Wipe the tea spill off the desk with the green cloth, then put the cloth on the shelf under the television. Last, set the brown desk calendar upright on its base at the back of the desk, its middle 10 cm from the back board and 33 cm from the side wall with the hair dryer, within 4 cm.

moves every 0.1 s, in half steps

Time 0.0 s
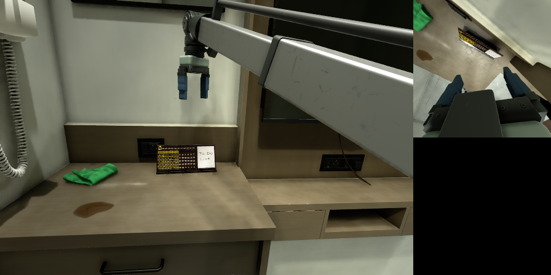C515 R493512427500600500563500578094e504464407

R500500500500500500470
R494504499
R483510496
R463522492500502500500
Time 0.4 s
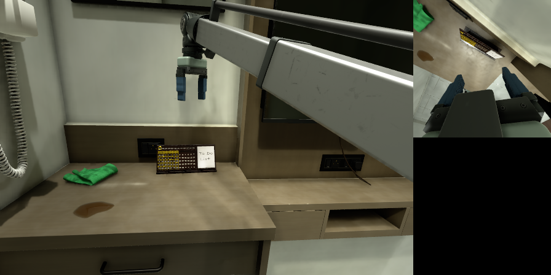C515 R491514427500600500563500577084e503464406

R443534487
R426544485500502500500
R414550480500502500500
R410554481500504500500
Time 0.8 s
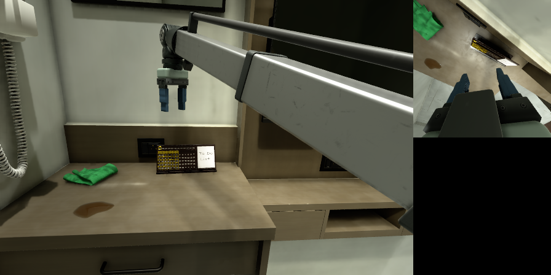C515 R474524423500600500565500576064e489473403

R412554480
R410554479500502500500
R410554479500502502500
R410554481500504502500
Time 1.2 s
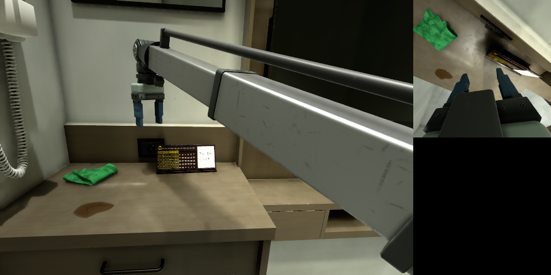C515 R454536418500600500566500575064e471483400

R412552480
R408554479500502500500
R410552479500504500500
R412554480
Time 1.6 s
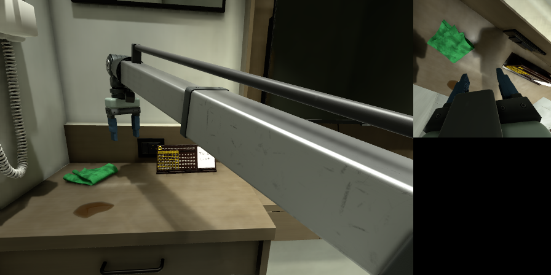C515 R434548414500600500568500573064e453494396

R410554479500502500500
R416556482
R420560482500502502500
R432560486
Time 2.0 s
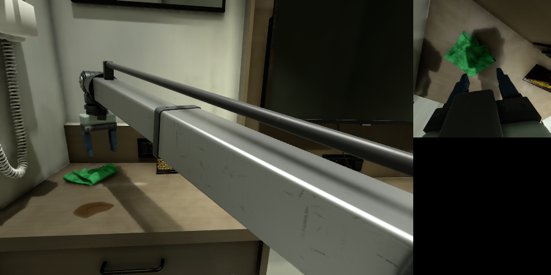C515 R416561410500600500569500572064e435505393

R443562487500502500500
R461552492
R477536494
R490520497
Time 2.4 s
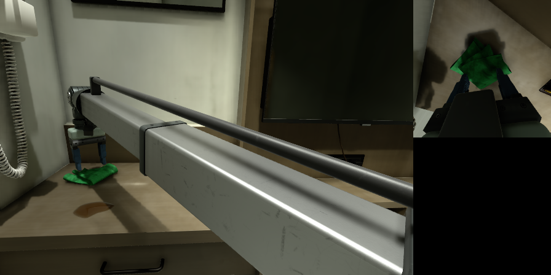C515 R408571408500600500570500572064e426515391

R494508499
hold
hold
hold
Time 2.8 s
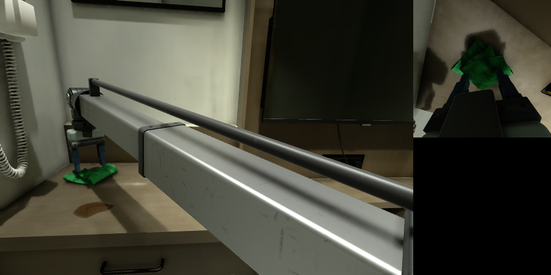C515 R408571408500600500570500572064e426516391

R502502500
R502506500
R500510502
R500512502
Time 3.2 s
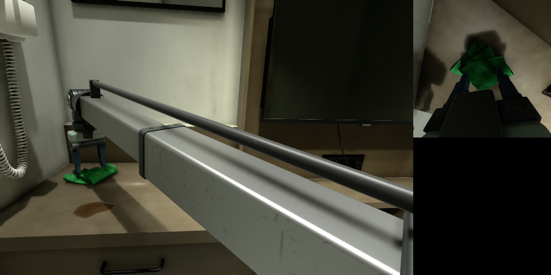C515 R408573408500600500570500572064e426517391

R500512500
R500510500
R500510500
R500510502
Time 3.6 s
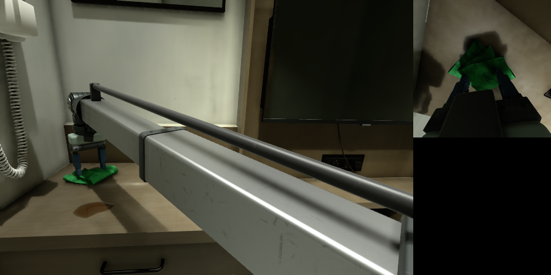C515 R408575408500600500570500572064e426519391

R500512500
R500512500
R500510500
R500510500
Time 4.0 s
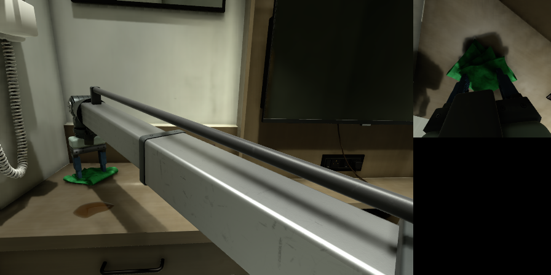C515 R408577408500600500570500572064e426522391

R500510500
R500512500
R500514500
R500500500
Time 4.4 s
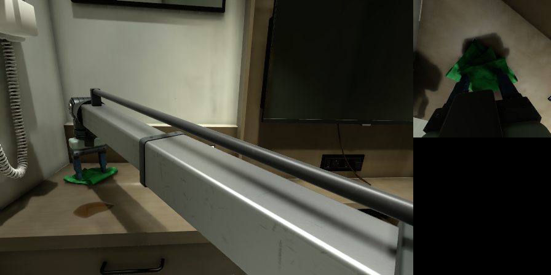C515 R408578408500600500570500572064e426523391

hold
hold
hold
hold
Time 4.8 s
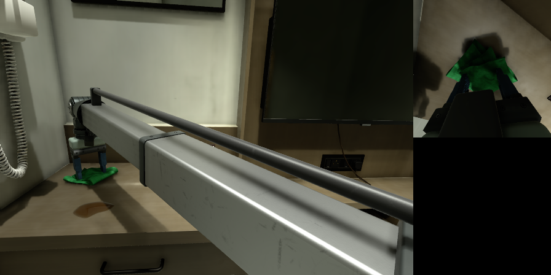C515 R408578408500600500570500572064e426522391

hold
R500504500500500500490
R500504500500500500490
R500504500500500500490
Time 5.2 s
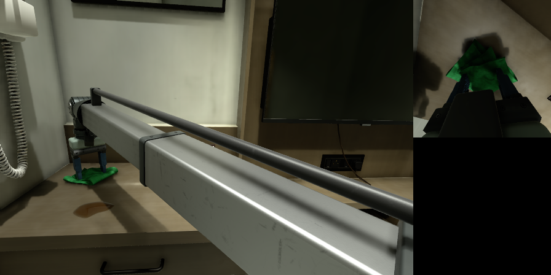C515 R408578408500600500570500572064e426522391

R500506500
R500506500500500500490
R500506500500500500490
R500506500500500500490
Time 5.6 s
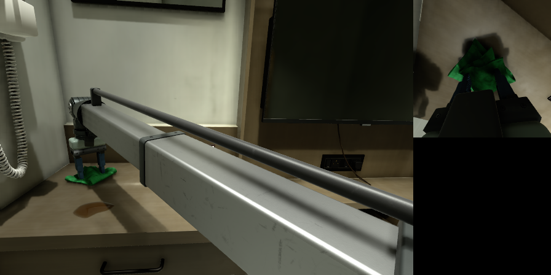C515 R408578408500600500570500572055e426523391

R500506500500500500490
R500506500500500500490
R500506500500500500490
R500506500500500500490
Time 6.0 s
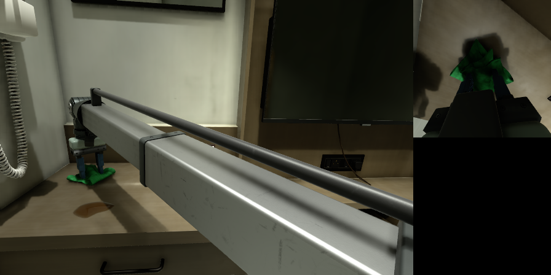C515 R408578408500600500570500572045e426523391

R500506500500500500490
hold
R500508500500500500490
R500508500500500500490
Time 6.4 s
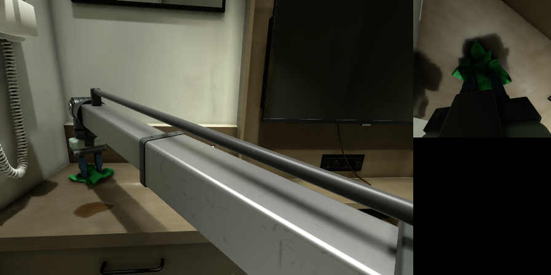C515 R408578408500600500570500572036e426523391

R500506500500500500490
hold
R500506500500500500490
R500506500500500500490
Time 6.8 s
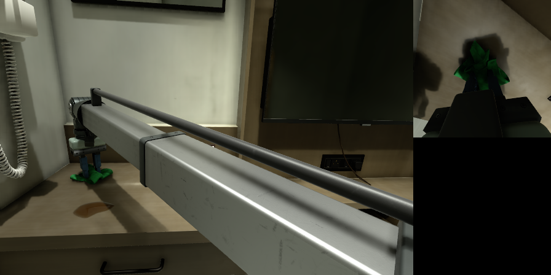C515 R408578408500600500570500572027e426523391

R500506500500500500490
R500508500498500500490
R500506500498500500490
R500506500500500500490
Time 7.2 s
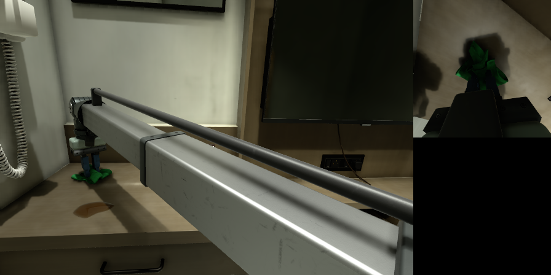C515 R408578408500600500570500572019e426523391

R500508500500500500490
R500506500
R500506500500500500491
R498506500500500500492
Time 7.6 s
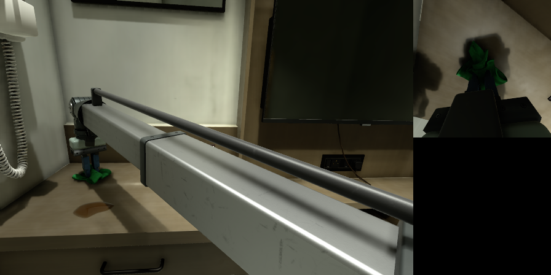C515 R408578408500600500570500572015e426523391

R498506500500500500492
R500508500500500500493
hold
hold
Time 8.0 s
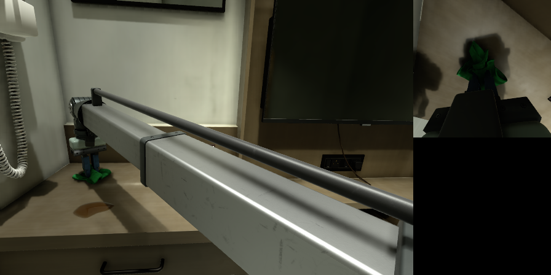C515 R408578408499600500570500572015e426523391

hold
hold
hold
hold
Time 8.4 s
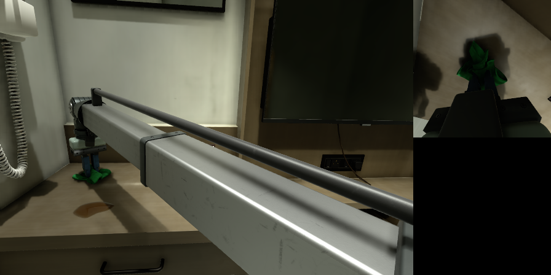C515 R408578408499600500570500572015e426523391

hold
hold
hold
hold
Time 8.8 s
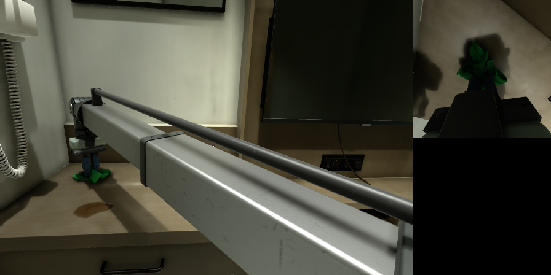C515 R408578408499600500570500572015e426523391

hold
hold
hold
R502490498
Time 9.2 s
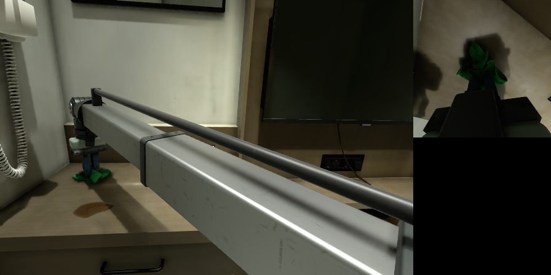C515 R408578408499600500570500572015e426523391

R503478492
R514462477500498500500
R524450457
R538458434500498500500
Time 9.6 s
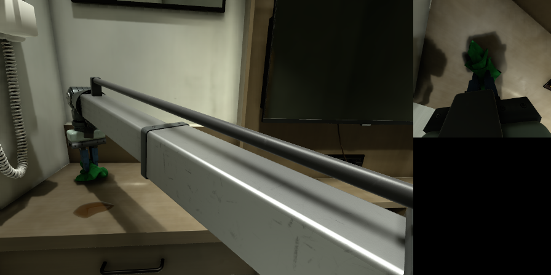C515 R412569401499600500569500573015e429516386

R546480417500498498500
R552494411500498498500
R551500409500496500500
R550506413500496500500
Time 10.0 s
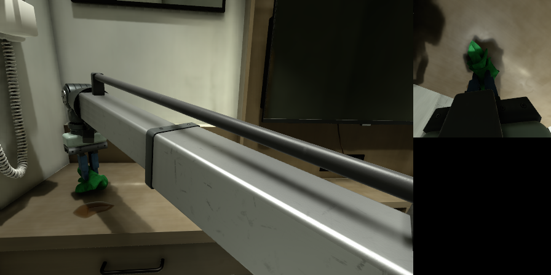C515 R423568382500600500567500574015e440513367

R543514426
R529530449
R515544472500498498500
R505542489
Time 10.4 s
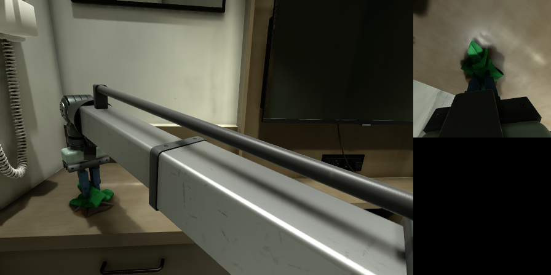C515 R429575372501600500566499575015e447519356

R500528498
R500514500
hold
R500502500
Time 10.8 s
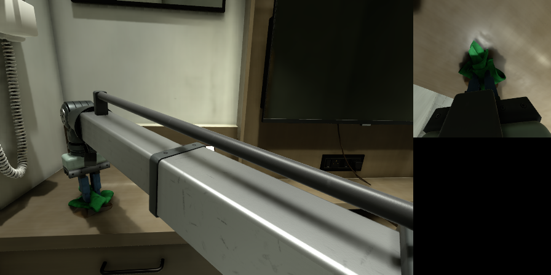C515 R429577372501600500566499575015e447522356

hold
hold
hold
R498502498
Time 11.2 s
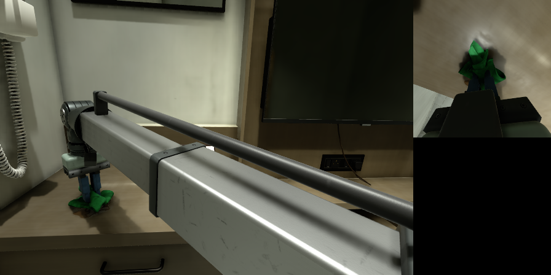C515 R429577372501600500566499575015e447522356

R489504493
R479504486
R471504475
R470504465
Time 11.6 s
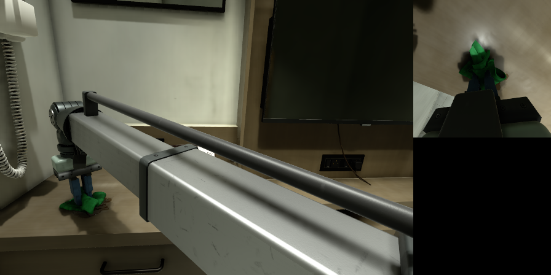C515 R424578368501600500566499575015e444523353

R480506460
R490506455
R506504455
R522506460
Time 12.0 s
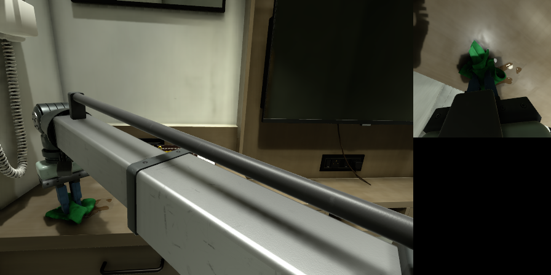C515 R423578359501600501566499575015e442523345

R535506470
R544506482
R550506493
R551506503
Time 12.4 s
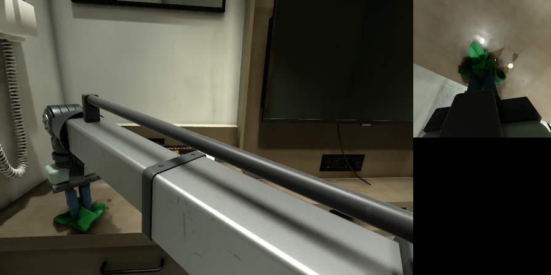C515 R433578356500600500566500575015e451523341

R550506513
R546506522
R541506530
R536506537
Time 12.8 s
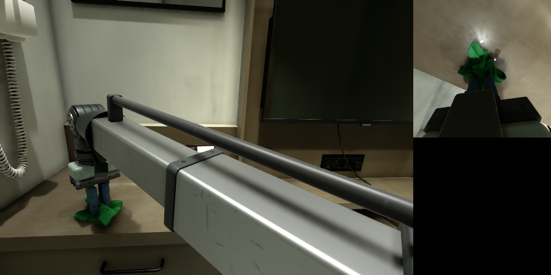C515 R441578361500600500566500575015e459523344

R524506542
R515506547
R498506546
R480506542
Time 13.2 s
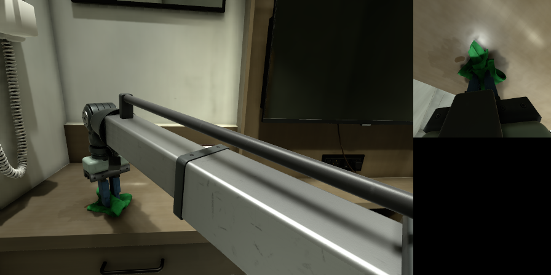C515 R443578370501600500566500575015e461523352

R465506532
R456506518
R450506505
R451506495
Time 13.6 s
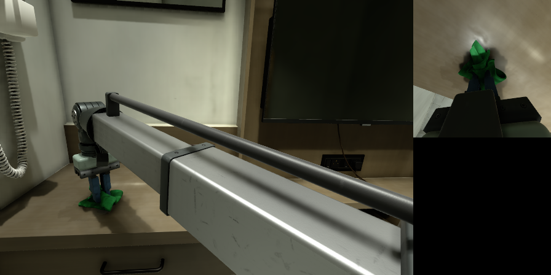C515 R434578373501600500566499575015e453523356

R452506485
R454506476
R461506468
R468506461
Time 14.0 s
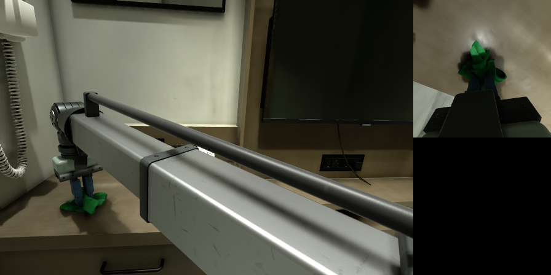C515 R425578367501600501566499575015e444523352

R484506457
R498506456
R518506462
R536506472
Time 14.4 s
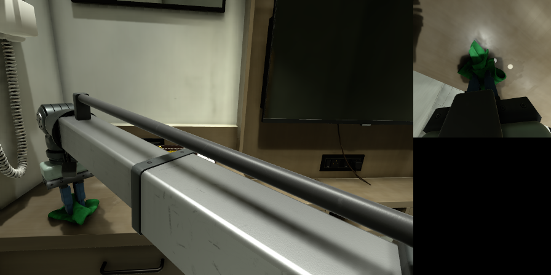C515 R426578360500600501566499575015e445523344

R547506487498500500500
R548506501
R548506513
R546506522
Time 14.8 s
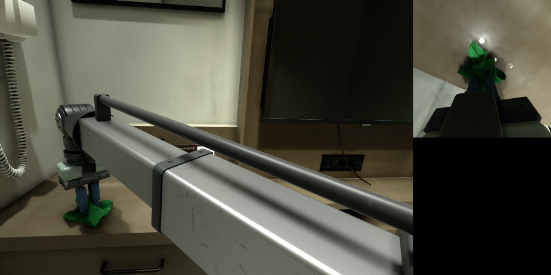C515 R436578360500600500566500575015e454523344

R539506532
R530506539
R506506540
R486506538
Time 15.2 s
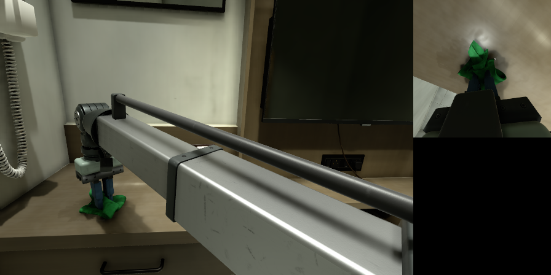C515 R439578368500600499566500575015e458523350

R466506521
R456506502
R454506486
R458506478
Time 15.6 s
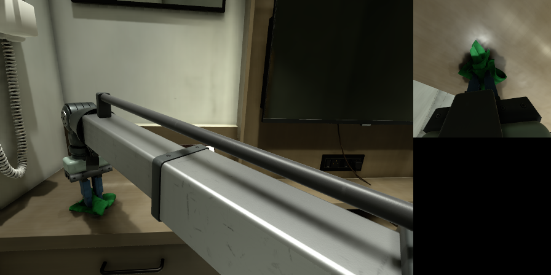C515 R431578368501600500566499575015e450523352

R469506469
R484506463
R506506475
R519506490
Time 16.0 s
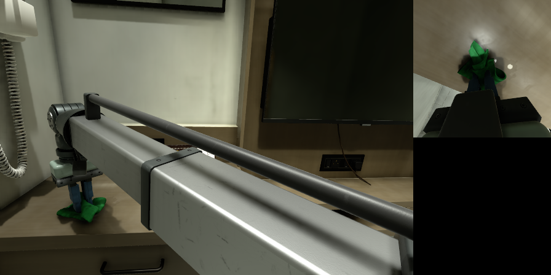C515 R429578362500600500566500575015e448523346

R518506496
hold
hold
hold
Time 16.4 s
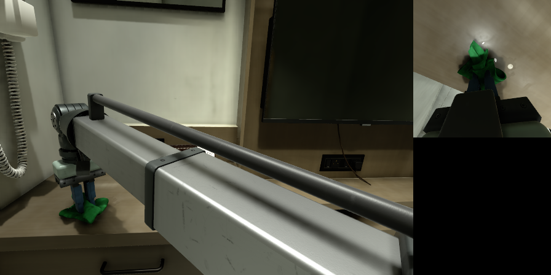C515 R431578362500600500566500575015e450523346

R502492500
R504480500
R506458503500502500500
R511436507500504500500
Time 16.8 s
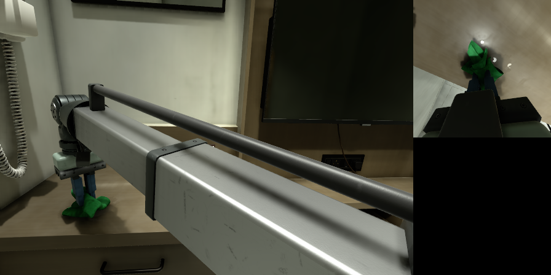C515 R432571363500600500567500574015e450519346

R523424512500504498500
R538424518500504498500
R555428527500504500500
R568436534500504500500
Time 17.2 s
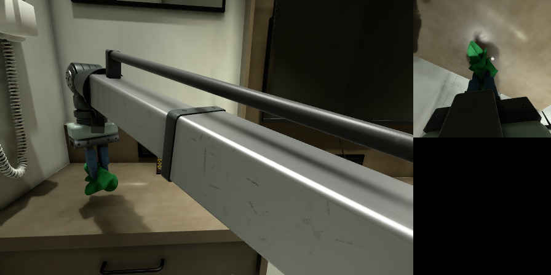C515 R441555367500600500569500572015e457504350

R574444537500506500500
R574448537
R570456533500504498500
R561460530500504498500
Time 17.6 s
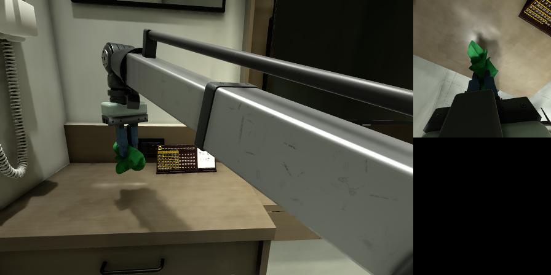C515 R457544375501600500572500570015e472494357

R542474520
R525484514500502500500
R511492505
hold
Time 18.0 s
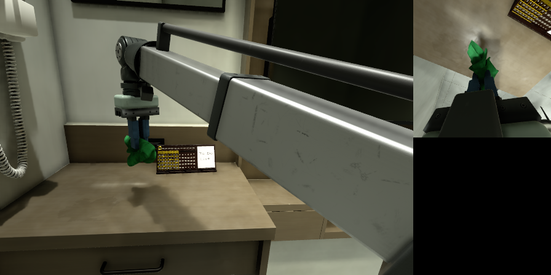C515 R462541377501600499572500569015e477490360

R500500500
hold
hold
hold
